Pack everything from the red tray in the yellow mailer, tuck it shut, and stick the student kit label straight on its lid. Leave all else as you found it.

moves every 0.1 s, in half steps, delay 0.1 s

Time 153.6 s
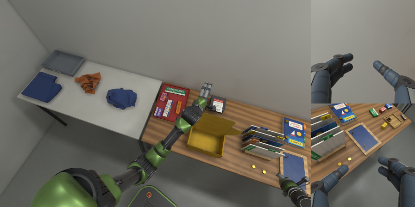C561 R674726259561577520554478419060t500461645i512538646m488538646e576705196 L574680379547489587529596497040t500529645i512472647m488472647e485703275

R509466470509516492500 L471504507474472464500
R507468470509516492500 L470506505476470463500
R507468470509516492500 L470508503476470465500
R507468468509518492500 L470510501476472463500
R509468468509518492500 L470512501474472464500
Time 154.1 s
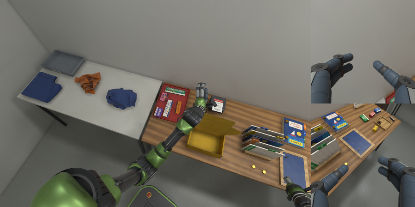C561 R676720254566573517543481412060t500461645i512538646m488538646e574707194 L568681380526496596554584489040t500529645i512472647m488472647e485703275

R509468468509518492500 L469514499474472464500
R509468470511518492500 L471516497474472464500
R509468470511518492500 L471518495476472463500
R509468470511518492500 L473520494476472463500
R507468468509516492500 L472520492476472463500
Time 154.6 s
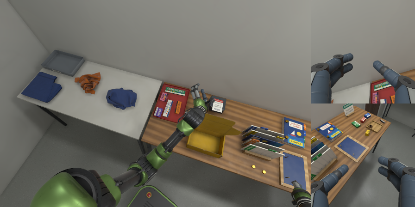C561 R679714247572568513531486406060t500461645i512538646m488538646e572708191 L563685380508509599575565488040t500529645i512472647m488472647e486703274

R507468468509516492500 L474520492476472463500
R507468468509516492500 L474522490476472463500
R509468470509516492500 L476522490476472463500
R507470470509516492500 L476524488476472463500
R507470470509516492500 L477524485476472461500
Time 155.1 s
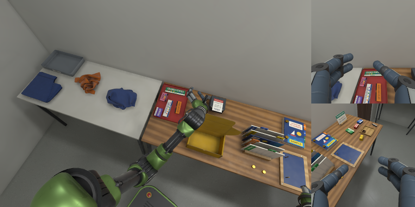C561 R681708241576564509519491402060t500461645i512538646m488538646e570709190 L558690378493526596591542495040t500529645i512472647m488472647e486704273

R505472471509514492500 L479524485476472461500
R506472473509514492500 L481524485476472461500
R504476475509512492500 L481524483476474463500
R505478479507510495500 L483524482476474463500
R503482483505508495500 L485524482478474465500
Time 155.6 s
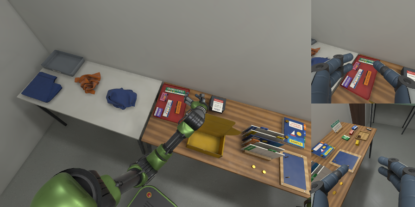C561 R683702235580560505509497400060t500461645i512538646m488538646e568709188 L554696375484547587598515510040t500529645i512472647m488472647e485704273

R502486486505508495500 L488520486481476469500
R500488488 L490514487486482476500
R500490490504504497500 L492508491492488485500
hold
hold
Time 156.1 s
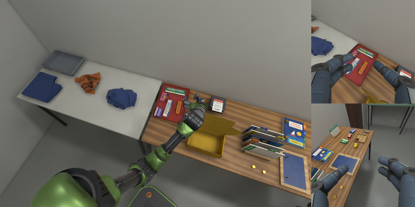C561 R684700233581558504505499400060t500461645i512538646m488538646e568710188 L552700372482557580598501521040t500529645i512472647m488472647e485704273

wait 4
R494496499 L496498499
L494498499500500498500
R494496499
hold
hold
